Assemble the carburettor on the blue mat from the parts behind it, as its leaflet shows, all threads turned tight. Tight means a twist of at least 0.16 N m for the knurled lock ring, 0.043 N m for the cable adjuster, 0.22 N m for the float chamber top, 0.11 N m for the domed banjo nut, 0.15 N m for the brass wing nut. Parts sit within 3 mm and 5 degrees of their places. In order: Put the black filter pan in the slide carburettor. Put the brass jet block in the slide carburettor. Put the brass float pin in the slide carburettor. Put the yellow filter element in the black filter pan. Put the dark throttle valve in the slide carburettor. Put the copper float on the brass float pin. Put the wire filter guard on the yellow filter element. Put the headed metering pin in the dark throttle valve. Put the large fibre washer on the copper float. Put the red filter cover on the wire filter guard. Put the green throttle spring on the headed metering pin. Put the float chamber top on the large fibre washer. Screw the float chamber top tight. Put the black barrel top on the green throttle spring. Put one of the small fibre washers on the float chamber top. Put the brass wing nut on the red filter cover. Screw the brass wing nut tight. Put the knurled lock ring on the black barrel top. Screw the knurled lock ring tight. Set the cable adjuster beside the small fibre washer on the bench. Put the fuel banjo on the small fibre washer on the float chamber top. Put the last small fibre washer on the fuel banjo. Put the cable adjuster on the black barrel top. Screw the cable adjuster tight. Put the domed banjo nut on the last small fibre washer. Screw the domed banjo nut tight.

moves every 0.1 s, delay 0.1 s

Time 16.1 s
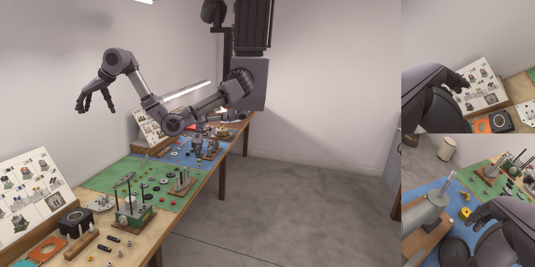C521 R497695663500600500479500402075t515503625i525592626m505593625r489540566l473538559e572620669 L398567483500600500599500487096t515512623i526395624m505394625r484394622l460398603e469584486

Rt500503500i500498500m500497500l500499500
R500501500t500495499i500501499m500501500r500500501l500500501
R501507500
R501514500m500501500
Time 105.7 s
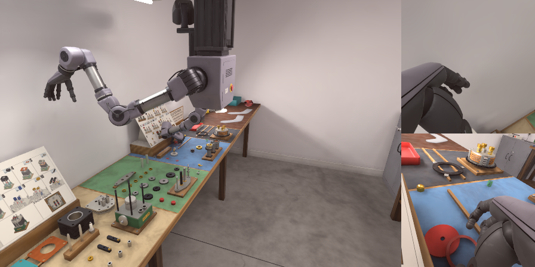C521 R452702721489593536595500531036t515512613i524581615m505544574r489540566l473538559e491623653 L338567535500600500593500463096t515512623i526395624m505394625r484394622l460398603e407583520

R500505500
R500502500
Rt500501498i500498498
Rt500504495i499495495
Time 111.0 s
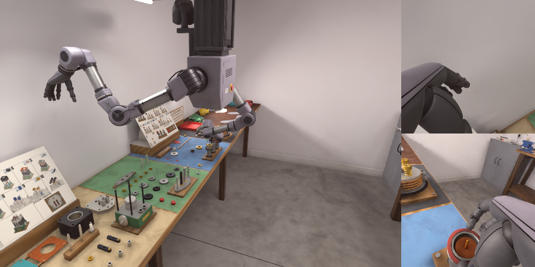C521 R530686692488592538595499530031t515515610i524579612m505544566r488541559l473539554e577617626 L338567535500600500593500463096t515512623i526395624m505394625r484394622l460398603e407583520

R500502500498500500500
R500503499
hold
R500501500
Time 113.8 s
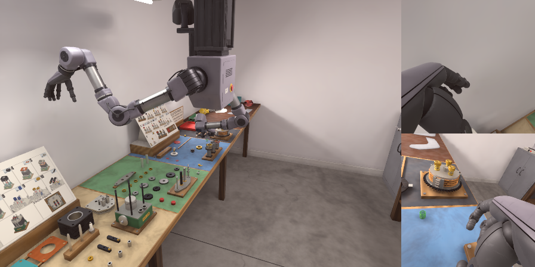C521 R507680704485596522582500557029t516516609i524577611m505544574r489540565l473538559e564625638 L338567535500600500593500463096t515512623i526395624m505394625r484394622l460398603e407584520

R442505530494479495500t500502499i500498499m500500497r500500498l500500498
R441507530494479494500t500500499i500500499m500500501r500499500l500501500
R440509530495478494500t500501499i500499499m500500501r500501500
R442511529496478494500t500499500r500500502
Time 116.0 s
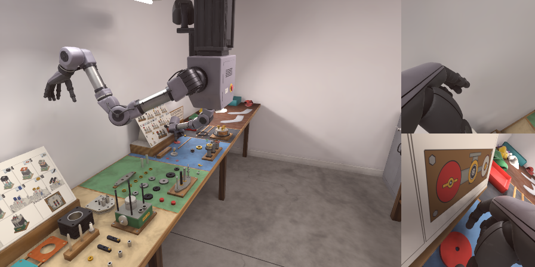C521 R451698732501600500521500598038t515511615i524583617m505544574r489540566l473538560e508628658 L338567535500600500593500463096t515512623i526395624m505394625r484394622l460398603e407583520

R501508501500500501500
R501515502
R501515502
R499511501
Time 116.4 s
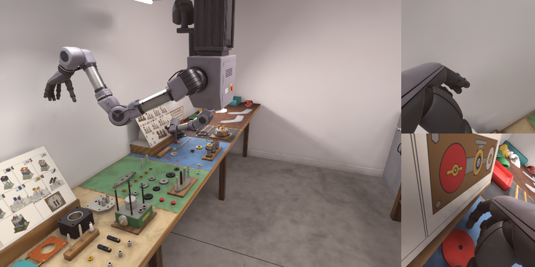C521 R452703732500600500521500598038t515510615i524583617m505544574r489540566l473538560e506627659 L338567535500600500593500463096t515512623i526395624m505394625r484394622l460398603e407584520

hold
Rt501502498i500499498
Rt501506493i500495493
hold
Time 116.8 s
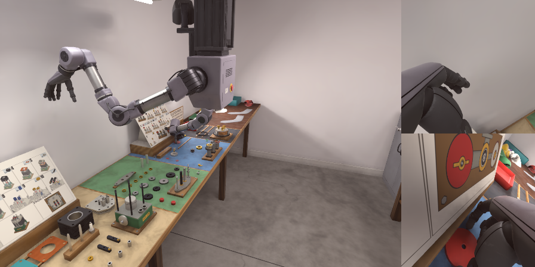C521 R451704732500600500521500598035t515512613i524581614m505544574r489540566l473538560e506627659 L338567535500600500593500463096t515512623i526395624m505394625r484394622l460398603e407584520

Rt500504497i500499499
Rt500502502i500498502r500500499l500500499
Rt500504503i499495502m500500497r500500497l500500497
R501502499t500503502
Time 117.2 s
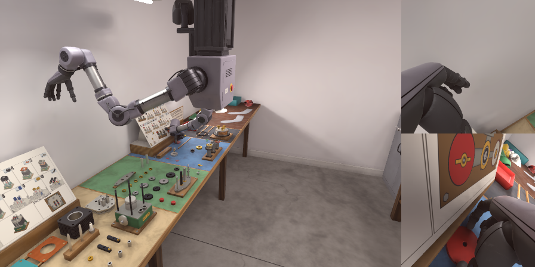C521 R451704733500600501521500598032t515515611i524579612m505544573r489540565l473538558e506627659 L338567535500600500593500463096t515512623i526395624m505394625r484394622l460398603e407583520

R501504499t501504498i500495498m500500497r500500497
R501506499m500500497r500501497l500501498
hold
Rt501505500m500500498
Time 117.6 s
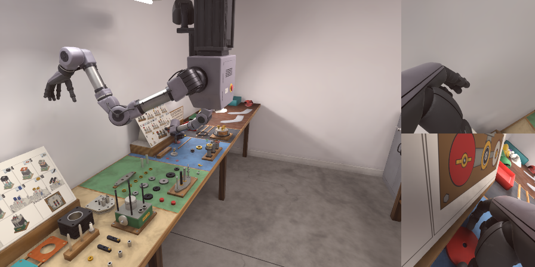C521 R451704733500600501521500598032t515514610i524578611m505544569r489541561l473539555e505627659 L338567535500600500593500463096t515512623i526395624m505394625r484394622l460398603e407584520

hold
hold
R503494497499495500500
R505484493500490500500
R513476486500479500500t501506499r500500499l500500499
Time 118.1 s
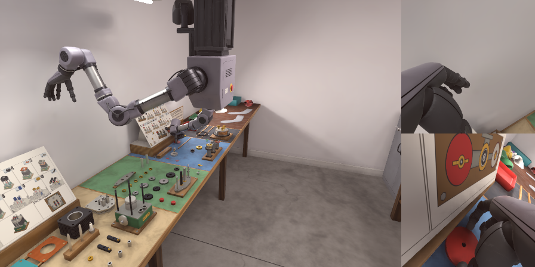C521 R452701731500600500514500599028t515517610i523575611m505544568r489541561l473539555e511628658 L338567535500600500593500463096t515512623i526395624m505394625r484394622l460398603e407584520

R520472477500468500500t501506497i500495497m500500499
R530472467500458500500t500497498i500498499m500500506r500499505l500499505
R529476466500458500500t500499499i500496500
R518486479500474500500t499502500i499496501l500499504
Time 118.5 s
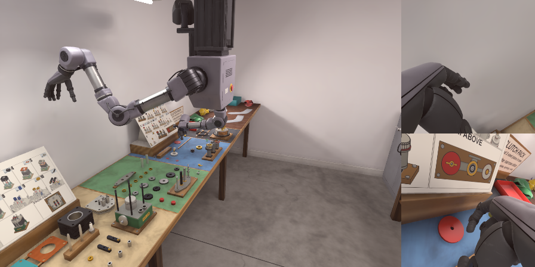C521 R463690719500600500462500592024t516518608i523571609m505543573r489540564l473538559e541630653 L338567535500600500593500463096t515512623i526395624m505394625r484394622l460398603e407583520

R505495493t500505500i500496500
Rt500506500i500495500
Ri500495500
Ri500495500
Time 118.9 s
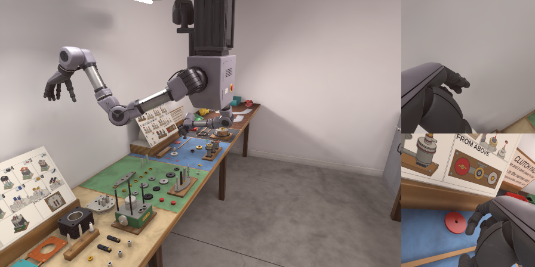C521 R464689717500600500455500589015t516524608i523565610m505544574r489540566l473538560e545629653 L338567535500600500593500463096t515512623i526395624m505394625r484394622l460398603e407583520

Rt500502500i500495500
Rt500503500i500495500
Rt500503500i500495500
Rt500504500i500495500
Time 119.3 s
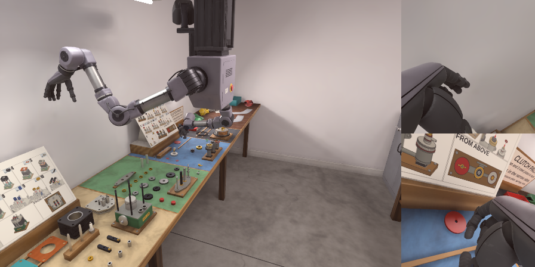C521 R464689717500600500455500589009t516527608i522559610m505544574r489540566l473538560e545629653 L338567535500600500593500463096t515512623i526395624m505394625r484394622l460398603e407583520

Rt500504500i500495500
Rt500504500i500495500
Rt500504500i500495500
Rt500505500i500495500
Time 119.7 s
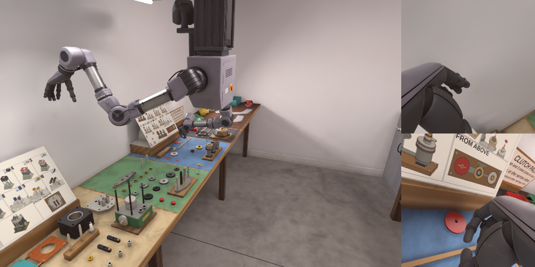C521 R464689717500600500455500589001t516532609i521553610m505544574r489540566l473538560e545629654 L338567535500600500593500463096t515512623i526395624m505394625r484394622l460398603e407583520

Rt500505500
Ri500501500
R496501505500506500500t500499500i501509500
R489503513500516500500t499494500i501513500
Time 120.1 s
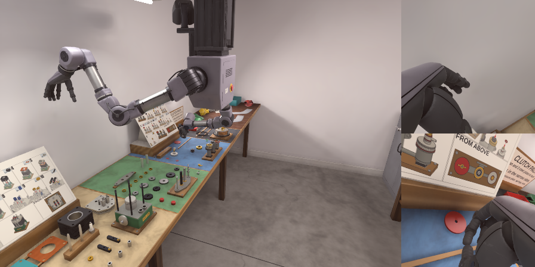C521 R464689718500600500458500591000t516536609i521553610m505544574r489540566l473538560e543629654 L338567535500600500593500463096t515512623i526395624m505394625r484394622l460398603e407583520

R480508523500529500500t499490500i501513500
R474515531500540500500t500489500i501512500
R475518529500539499500t500490500i501511500
R482519521500529499500t501491500i501511500
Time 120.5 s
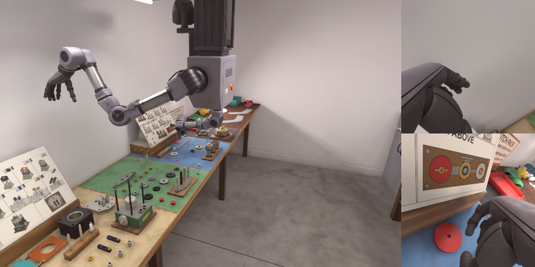C521 R454694729500600499506501600017t515524609i523569610m505544574r489540566l473538560e518630657 L338567535500600500593500463096t515512623i526395624m505394625r484394622l460398603e407584520

R491515511501518499500t500492501
Rt500495500
hold
R501500500500500500500
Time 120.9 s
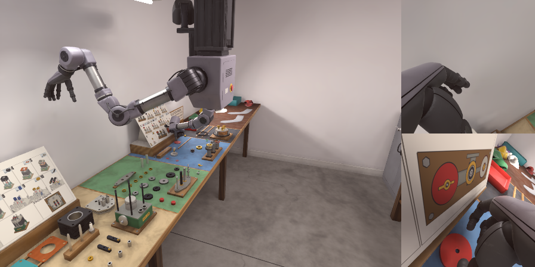C521 R452698732500600500521500598028t515517609i524576610m505544574r489540566l473538560e509628659 L338567535500600500593500463096t515512623i526395624m505394625r484394622l460398603e407584520

hold
Ri500499500
Rt500497502i500503502
Rt500494507i500506507
Rt500494506
Ri500503504
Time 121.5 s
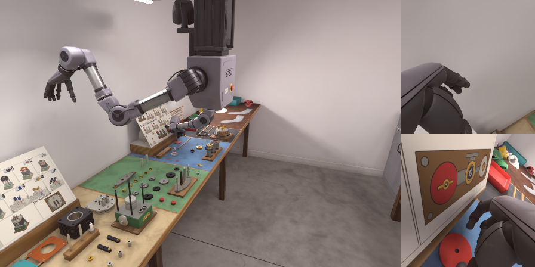C521 R452698732500600500522500598037t515511615i524582616m505544574r489540566l473538560e509628659 L338567535500600500593500463096t515512623i526395624m505394625r484394622l460398603e407583520

hold
hold
R500506500
R500513500
R500515500
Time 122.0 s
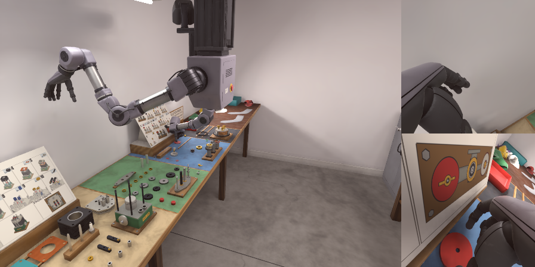C521 R452701732500600500521500598038t515510615i524582617m505544574r489540566l473538560e508627659 L338567535500600500593500463096t515512623i526395624m505394625r484394622l460398603e407583520

R500512500
R500508500
hold
Rt500501500i500500499
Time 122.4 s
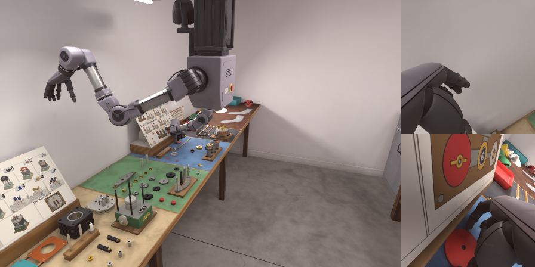C521 R452703733500600500522500598038t515510615i524582616m505544574r489540566l473538560e506627659 L338567535500600500593500463096t515512623i526395624m505394625r484394622l460398603e407583520

Rt501505495i500497495
Rt501506494i500495494
Rt501505495i500495495
Rt500501501i500498501
Rt500503502i500496502m500500498r500500499l500500498
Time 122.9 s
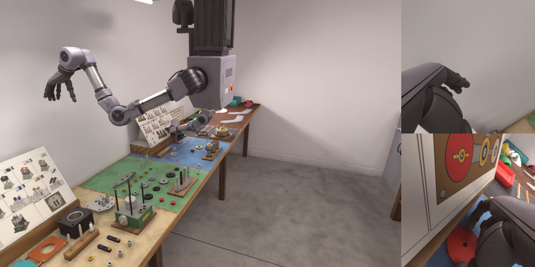C521 R452704732500600500521500598032t516515610i524579610m505544574r489540566l473538560e506627659 L338567535500600500593500463096t515512623i526395624m505394625r484394622l460398603e407584520

Rm500500497r500500497
R500503499t500505499i500496498m500500497l500500497
R500505499m500500497r500500497
Rm500500497r500501498l500501498
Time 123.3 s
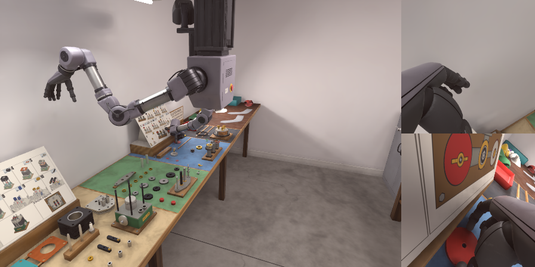C521 R452704733500600500522500598032t515514611i524577611m505544571r489540563l473538557e506627659 L338567535500600500593500463096t515512623i526395624m505394625r484394622l460398603e407583520

R501504499r500501498
hold
hold
R503494497500496500500
R505484494500490500500
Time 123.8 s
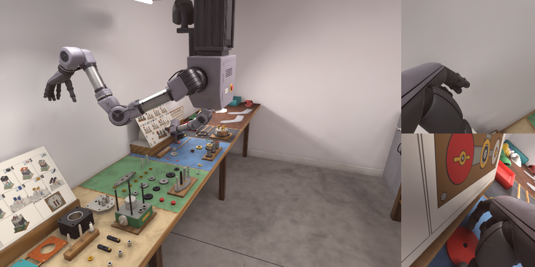C521 R452704732500600500521500598032t515514610i524578611m505544569r489541561l473538555e508627659 L338567535500600500593500463096t515512623i526395624m505394625r484394622l460398603e407584520

R513475486500479500500
R520470476500468500500t502506499i500494499m500500499r500501499l500500499
R530472466500458500500t502507499m500500498r500501498l500501498
R532474461500452500500i499493498m500500497
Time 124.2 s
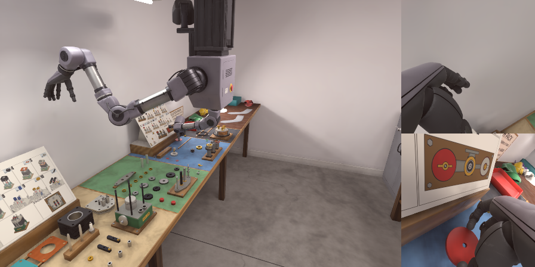C521 R458693725500600500485500599031t515514611i524578611m505544568r488541560l473539555e533631654 L338567535500600500593500463096t515512623i526395624m505394625r484394622l460398603e407583520

R536475458500448500500t500508498i499492498r500500498l500501498
R537478457499448500500
R537481456499448500500t501509498i499491497m500501498r500501498l500500498
R537483455499448501500
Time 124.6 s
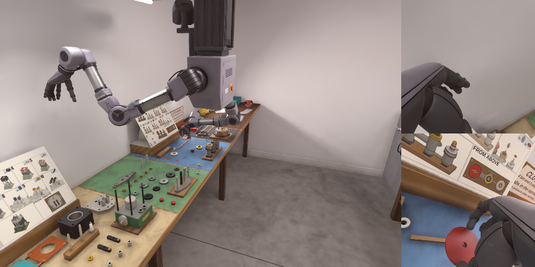C521 R473684707501600501422500562031t515515610i524578611m505544565r488542558l472540553e568619658 L338567535500600500593500463096t515512623i526395624m505394625r484394622l460398603e407583520

R536484455498449501500
R537485456498448500500
R537486456498448500500
R536488456498449500500
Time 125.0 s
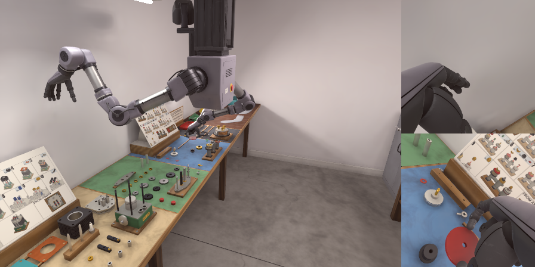C521 R489677688500600501400500492032t515515610i524578611m505545564r488543557l472539551e586592678 L338567535500600500593500463096t515512623i526395624m505394625r484394622l460398603e407583520

R537488455499448499500
R537489456499449499500
R537491456498449499500
R536493458498451499500i499491498m500500499r500500499l500501499
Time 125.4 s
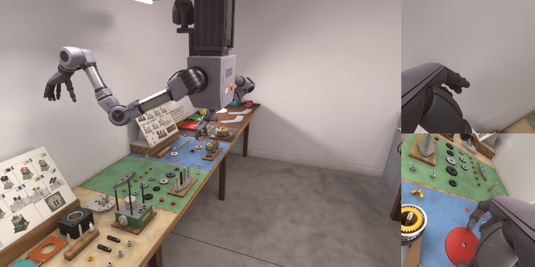C521 R504672669500600502433501426032t515515610i524578611m505545564r488543557l472539551e581573695 L338567535500600500593500463096t515512623i526395624m505394625r484394622l460398603e407583520

R528496466498461499500
R519500477499473499500
R510501488499486499500
hold
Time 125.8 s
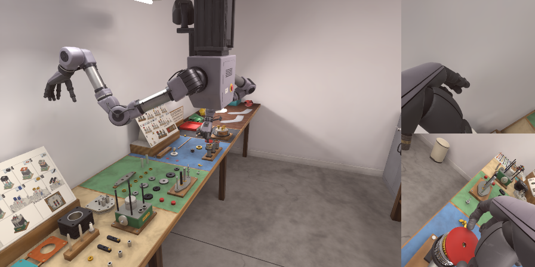C521 R515671656500600501477500403032t515515610i524578611m505545563r488543556l472540551e586581686 L338567535500600500593500463096t515512623i526395624m505394625r484394622l460398603e407583520

R500500501500499500500
hold
hold
R499504501
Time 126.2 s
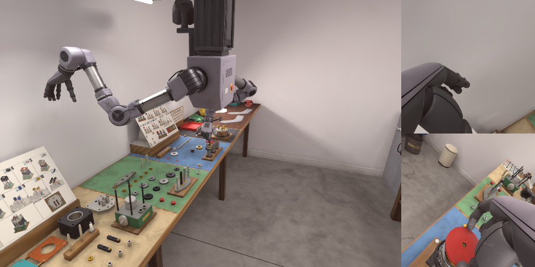C521 R515671656500600500479500402032t515515610i524578611m505545563r488543556l472540551e586582686 L338567535500600500593500463096t515512623i526395624m505394625r484394622l460398603e407584520

R497507501
R498508500
R499508501
R500508501
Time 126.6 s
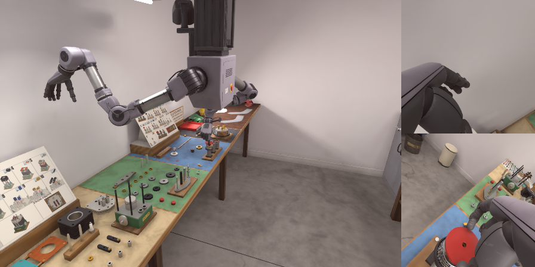C521 R514674656500600500479500402032t515515610i524578611m505545563r488543556l472540551e587588680 L338567535500600500593500463096t515512623i526395624m505394625r484394622l460398603e407583520

R500507500
R500505500
hold
hold
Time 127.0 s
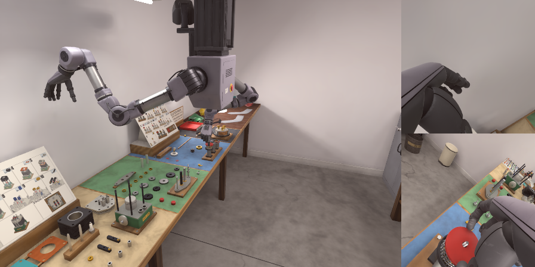C521 R514677656500600500479500402032t515515610i524578611m505545563r488543556l472540551e588591676 L338567535500600500593500463096t515512623i526395624m505394625r484394622l460398603e407583520

hold
Rt501507499i500493498
Rt500502500i500498500
Rt500500501i500500501
Rt500499501i500501501
Rt500498502i500502502
Rt500498503i500502503
Rt500497505i500504506
Ri500504506
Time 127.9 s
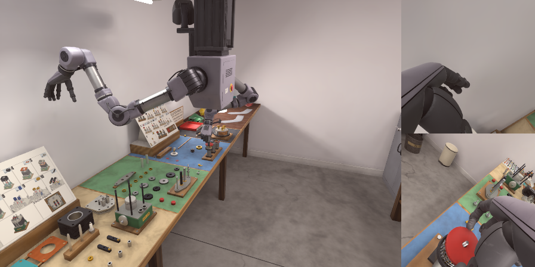C521 R514677656500600500479500402035t515512613i524581614m505545563r488543556l472540551e588591676 L338567535500600500593500463096t515512623i526395624m505394625r484394622l460398603e407584520

Rt500498503
Ri500501501m500499503r500499503l500499502
R500498500t500499500i500500499m500499507r500498506l501498505
R500490500t500499500m500498507r500497507l501497506
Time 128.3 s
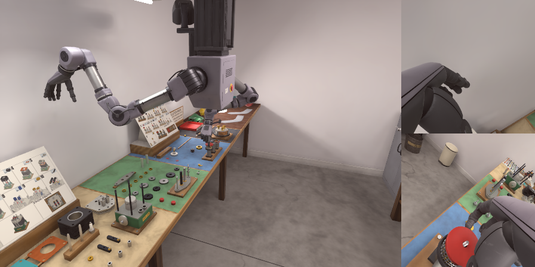C521 R514677656500600500479500402039t515510617i524584619m505544565r488542557l472540552e588591677 L338567535500600500593500463096t515512623i526395624m505394625r484394622l460398603e407583520

R500483500m500500506r500499506l500498505
R501487501m500500505r500500504l500500504
Rl500500503
Rr500500502
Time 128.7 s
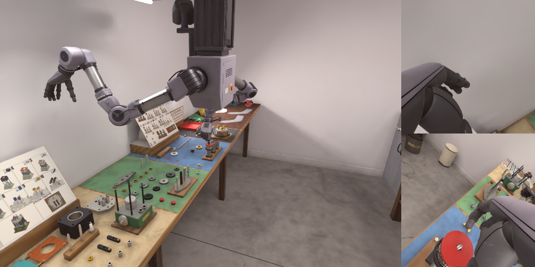C521 R514672656500600501479500402039t515509617i524584618m505543573r489540565l473538558e586583685 L338567535500600500593500463096t515512623i526395624m505394625r484394622l460398603e407583520

hold
R500500500
Rt500498502i500503503m500500505
Rt500492505i501510506m500502520
Rt500484507i501515507m500522542
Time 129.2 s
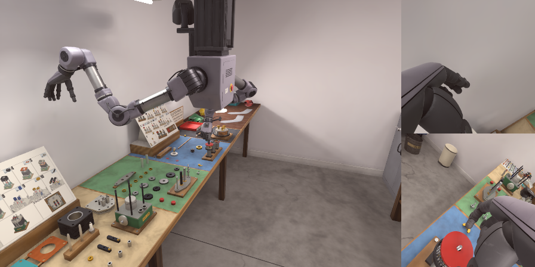C521 R514672656500600500479500402042t515508618i524586620m505543577r489540566l473537559e586583685 L338567535500600500593500463096t515512623i526395624m505394625r484394622l460398603e407583520

Rt500483504i501516503m500555544
Ri501508501m500554529
Rt500494499i500505499m500540508
Rm500518500
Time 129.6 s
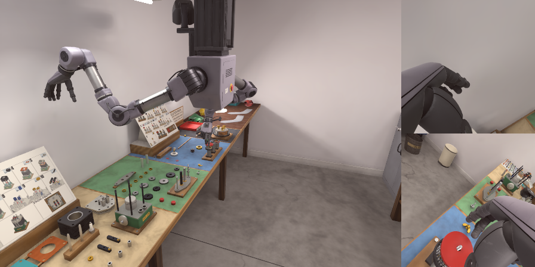C521 R514672656500600500479500402094t515490624i526603625m505595626r489540566l473537559e586583685 L338567535500600500593500463096t515512623i526395624m505394625r484394622l460398603e407583520

hold
hold
hold
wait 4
R499494508501494497500t500507502i500497501m500497500
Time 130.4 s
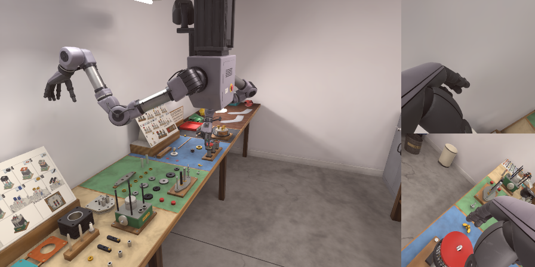C521 R514672656500600500479500402096t515488623i526604625m505606626r489540566l473537559e586583685 L338567535500600500593500463096t515512623i526395624m505394625r484394622l460398603e407583520

R499488520503488494500t500511502i499493501m500493500
R497487538504488490500t500513501i499490501m500490500
R497490552505491487500t500511500i499492500m500489500
R496495562504500486500t500508499m500489500
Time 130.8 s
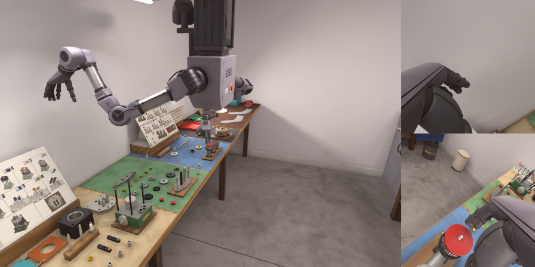C521 R514667668510599505493506400081t515500625i525594627m505598626r489540566l473537559e575577699 L338567535500600500593500463096t515512623i526395624m505394625r484394622l460398603e407584520

R497499567503509487500t500508500i500495499m500489500
R497503570503518490500t500509500i499493499m500489500
R497507571502525493500t500511500i499491499m500489500
R498512570503531498500t500510500i499491500m500490500
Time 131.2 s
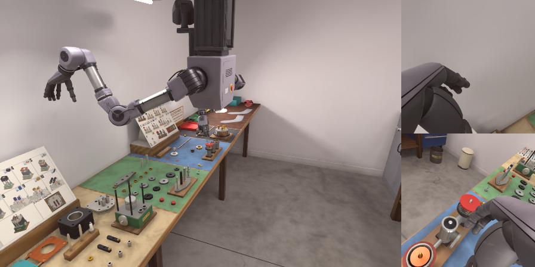C521 R514667697528596506478512403059t515511625i524587626m505584626r489540566l473537559e566573706 L338567535500600500593500463096t515512623i526395624m505394625r484394622l460398603e407583520

R499516567505536503500t500509500i499490500m500489500
R501523566507541508500t500509500i499490500m500489500
R501529562508543512500t500508500i499489500m500494500
R502537552509545514500t500503500i500495500m500495500
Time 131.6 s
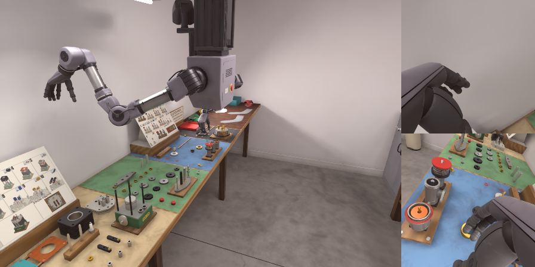C521 R513675725522597496429514431035t515523625i523575625m505570626r489540566l473537559e565575706 L338567535500600500593500463096t515512623i526395624m505394625r484394622l460398603e407583520

R503542539509543515500t500502500i500495500
R503539522506534512500t500503499i500498499m500497499r500500499
R502530509503523508500t501508498i500496499m500496498r500500498l500501498
R501517503502512504500t500501500i500499500m500500499r500499500l500501500
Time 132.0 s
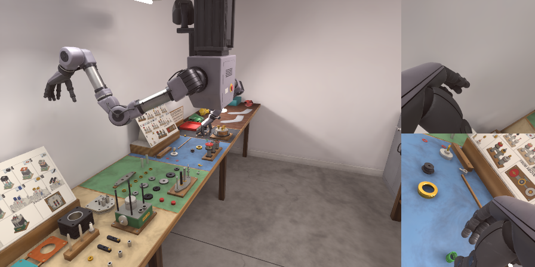C521 R513691740502600498402502480026t515527624i522568625m505567625r489540566l473537559e567587699 L338567535500600500593500463096t515512623i526395624m505394625r484394622l460398603e407584520

R501506500m500501501r500500501l500500501
R500501500m500502501
Rt500498500
R500502499
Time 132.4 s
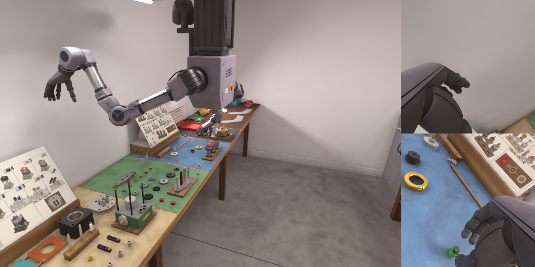C521 R513694740500600499401500487025t515527624i522568625m505567625r489540566l473538560e567589698 L338567535500600500593500463096t515512623i526395624m505394625r484394622l460398603e407584520

R500508497
R501514495501500500500
R501514495
R501510499
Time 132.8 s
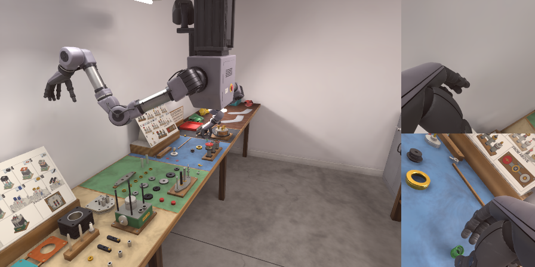C521 R514698739500600500401500487026t515526624i522568625m505567625r489540566l473538560e566593695 L338567535500600500593500463096t515512623i526395624m505394625r484394622l460398603e407584520

R500506500
hold
hold
Rt500501500i500499500m500499500
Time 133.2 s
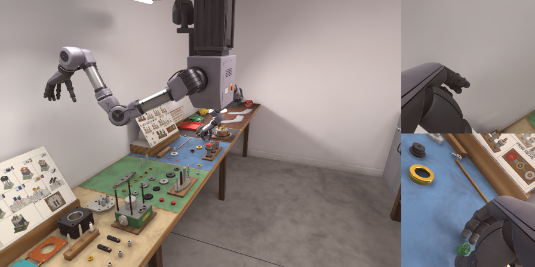C521 R514700739500600500401500487026t515526624i522568625m505567625r489540566l473538560e565595694 L338567535500600500593500463096t515512623i526395624m505394625r484394622l460398603e407583520

Rt500504500i500495500m500495500
hold
Rt500504500i500495500m500495500
Rt500504500i500495500m500495500
Ri500495500m500495500
